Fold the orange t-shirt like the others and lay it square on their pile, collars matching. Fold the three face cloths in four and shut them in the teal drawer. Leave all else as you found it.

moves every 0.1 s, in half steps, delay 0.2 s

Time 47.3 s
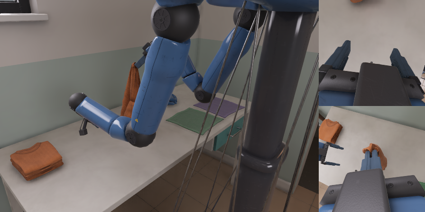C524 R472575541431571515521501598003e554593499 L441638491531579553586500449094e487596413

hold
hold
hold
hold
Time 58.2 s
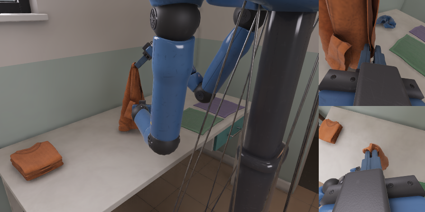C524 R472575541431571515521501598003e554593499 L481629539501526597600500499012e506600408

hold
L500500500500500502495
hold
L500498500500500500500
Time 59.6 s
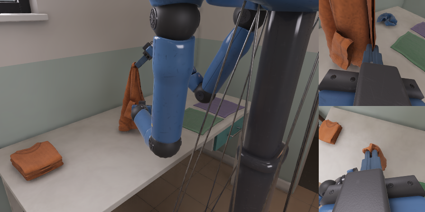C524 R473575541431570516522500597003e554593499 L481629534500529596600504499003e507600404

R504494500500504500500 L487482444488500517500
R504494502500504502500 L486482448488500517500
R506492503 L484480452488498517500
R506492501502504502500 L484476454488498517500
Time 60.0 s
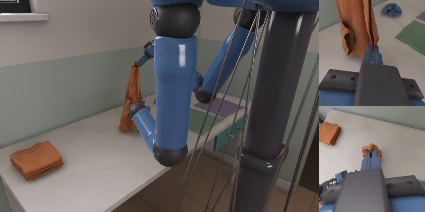C524 R474573541431570518525500597003e554593499 L478625521496537593599517498003e511601394

R506492501 L482474453488500517500
R506492501500504502500 L479468455488500517500
R506492501500504502500 L477464459488500517500
R506494501502504500500 L475462461488500517500
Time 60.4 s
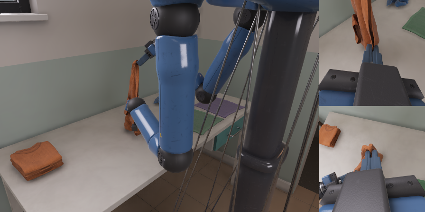C524 R475572542430569520528500596003e555594498 L474620511490545589596529496003e514600387

R504494502502504500500 L474458465488500519500
R504492502500504502500 L476456469488500519500
R506492501500504502500 L475456473488498517500
R506494501502504502500 L473456476488498517500
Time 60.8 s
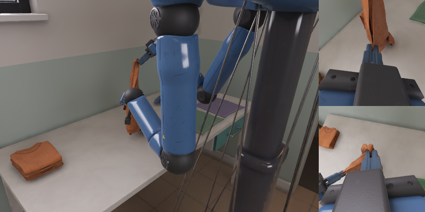C524 R476570542430568523531500595003e555594498 L468611502483551584591541493003e516600385

R506494501 L470454480488500517500
R506492501502504502500 L468454484488500517500
R506494503 L465454488488500517500
R504494500500504500500 L463452491488500517500
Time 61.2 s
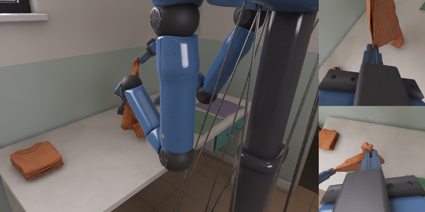C524 R477569542430567525533500594003e555594498 L462601497476556579585552489003e515600388

R504494500500504502500 L463450493488498517500
R504494500500504502500 L466450498488498517500
R506494503 L469448502488500517500
R506492503502504500500 L471448506488500517500
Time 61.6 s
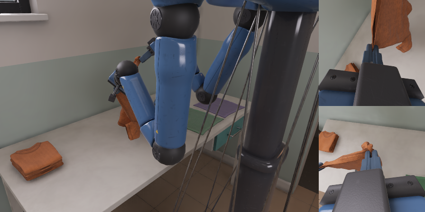C524 R478568543430566527536500593003e555594498 L453590495468560574578561484003e510601396

R506492501502504502500 L473448507488500519500
R506494501502504502500 L475448507488500519500
R506494501500504502500 L477446509488498517500
R506492501500504502500 L476446513488498517500
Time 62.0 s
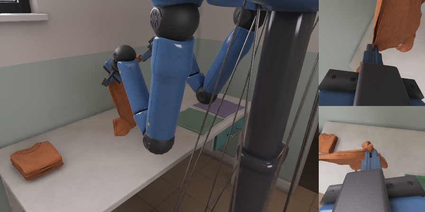C524 R479566543430565530539500592003e555594498 L447579497460561568569569478003e502600408

R506492503502504502500 L478448513488500517500
R504494500 L484458512490500513500
R502496500500502500500 L491470509493500509500
L496484503
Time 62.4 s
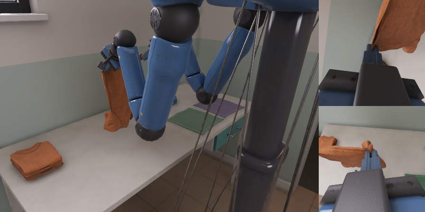C524 R481565543430564532541500591003e556594497 L442567500452562562560575472003e495596421

hold
hold
hold
hold
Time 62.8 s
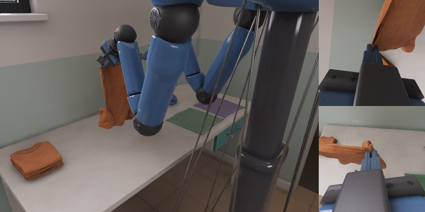C524 R481564543430564532542500591003e555594498 L441564500450562561558576470003e493594426

R502500500
hold
hold
hold
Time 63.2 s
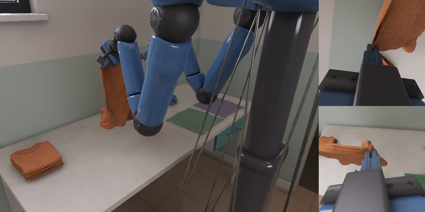C524 R481565543430564532542500591003e555594498 L441565500450562561558576470003e493594426

hold
hold
hold
hold
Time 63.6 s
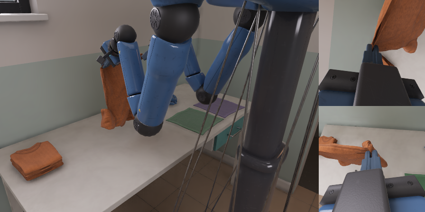C524 R481564543430564532542500591003e555594497 L441565500450562561558576470003e493594426

hold
hold
hold
hold
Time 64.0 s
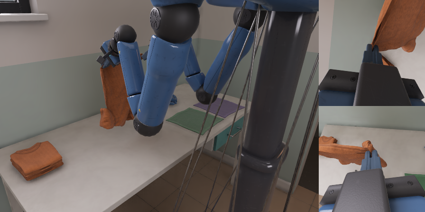C524 R481565543430564532542500591003e555594497 L441565500450562561558576470003e493594426

hold
hold
hold
hold
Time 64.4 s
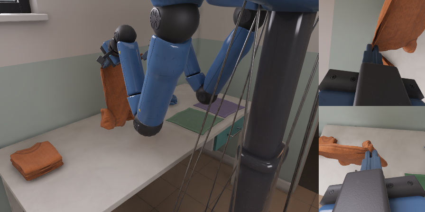C524 R481565543430564532542500591003e555594497 L441565500450562561558576470003e493594426

hold
hold
hold
hold
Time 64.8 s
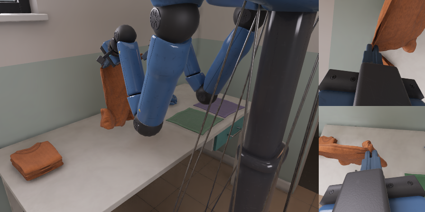C524 R481565543430564532542500591003e555594497 L441565500450562561558576470003e493594426

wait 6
B498500500
B489500500
B474499499
L507494495500500502500 B460499498
B450499498
B444499498
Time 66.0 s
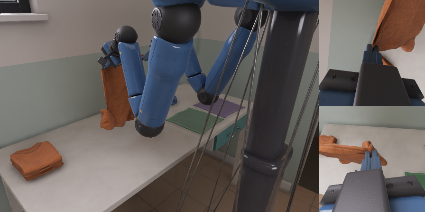C524 R483566542431565532542500591003e559594494 L443566499451563561559575470003e497594422

L509494491 B443499497
B447499497
B455499498
B465499499
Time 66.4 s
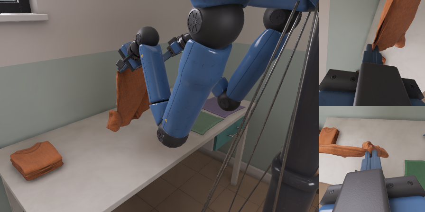C524 R505564524430564533543500590003e578594478 L465564482450562561557576470003e515594407

B479499499
B493500500
hold
hold
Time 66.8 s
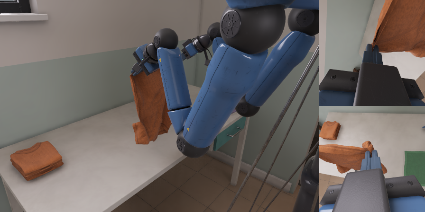C524 R518564514431564533543500590003e591594468 L478564471451562562557576470003e527594397

hold
hold
hold
hold
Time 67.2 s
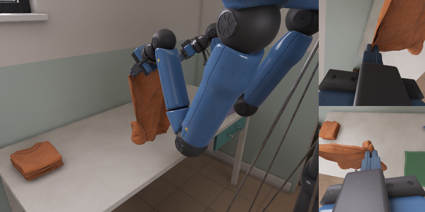C524 R516565515431564533543500590003e590594468 L475565473451562561558576469003e527594397

R502498498
hold
hold
hold
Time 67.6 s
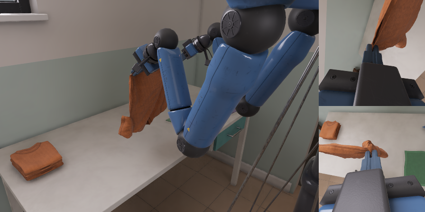C524 R517564514431564533543500590003e591594468 L477564472451562561557576470003e527594397

hold
hold
hold
hold
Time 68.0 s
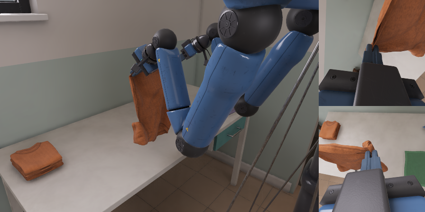C524 R516565515431564533543500590003e591594468 L476565472451562561558576469003e527594397

hold
hold
hold
hold
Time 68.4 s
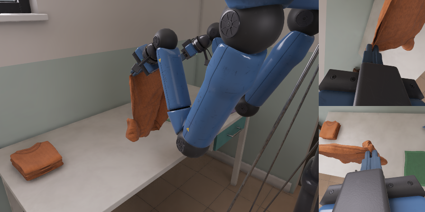C524 R517564514431564533543500590003e591594468 L477564472451562561557576469003e527594397

hold
hold
hold
hold
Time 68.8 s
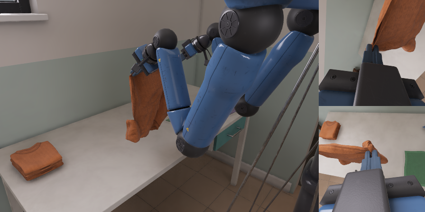C524 R517564514431564533543500590003e591594468 L476564472451562561557576469003e527594397

hold
hold
hold
hold
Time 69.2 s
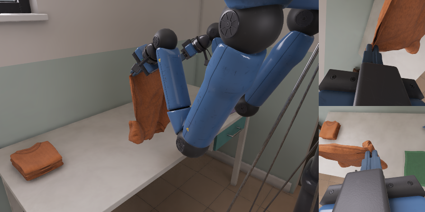C524 R517564514431564533543500590003e591594468 L476565472451562561558576469003e527594397

hold
hold
hold
hold
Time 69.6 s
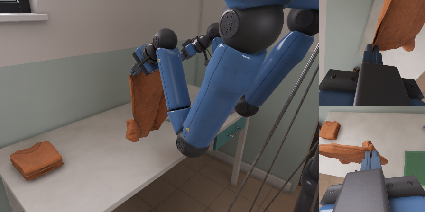C524 R517564514431564533543500590003e591594468 L476564472451562561557576469003e527594397

hold
hold
hold
hold
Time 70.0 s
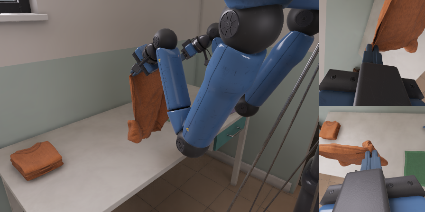C524 R517564514431564533543500590003e591594468 L476565472451562561558576469003e527594397

hold
hold
hold
hold
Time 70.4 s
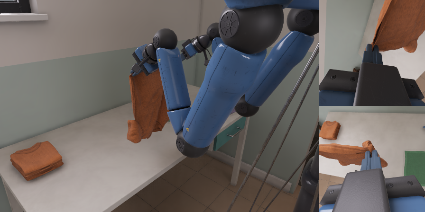C524 R517564514431564533543500590003e591594468 L476564472451562561557576469003e527594397

hold
hold
hold
hold
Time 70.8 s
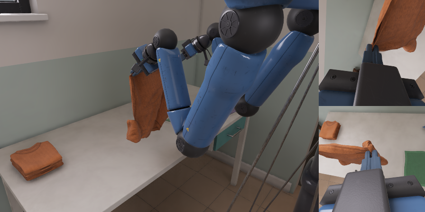C524 R517564514431564533543500590003e591594468 L476564472451562561557576469003e527594397

hold
hold
hold
hold
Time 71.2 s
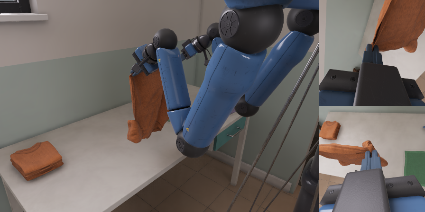C524 R517564514431564533543500590003e591594468 L476564472451562561557576469003e527594397

hold
hold
hold
hold
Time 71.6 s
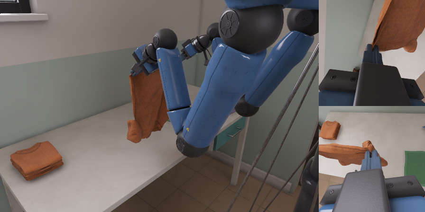C524 R517564514431564533543500590003e591594468 L476564472451562561557576469003e527594397

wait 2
B500501499
B504504492
B510511479
B517519465
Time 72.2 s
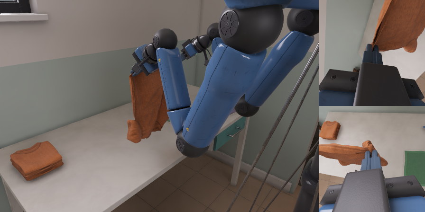C524 R517564515431564533543500590003e591594468 L477564472451562561557576469003e527594397

B523525454
B529529445
B532533438
B534535433
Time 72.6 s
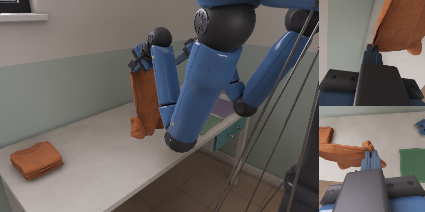C524 R520564522435564541554500584003e588594467 L475564485458562567553576463003e518594403

B535535431
B534533433
B531531438
B527528445
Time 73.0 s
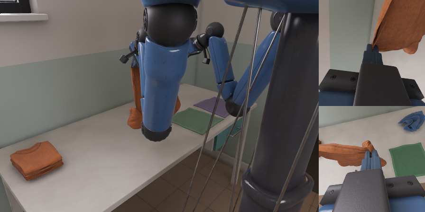C524 R526564535445564554570500572003e582594467 L474564508473562574545576453003e500594418

B522524454
B516518466
B510511480
B504503492
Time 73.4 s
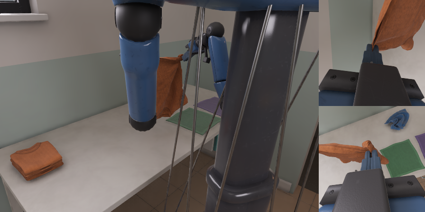C524 R533565544455564562580500559003e577594468 L477565526486562577536576446003e488594434

hold
hold
hold
hold
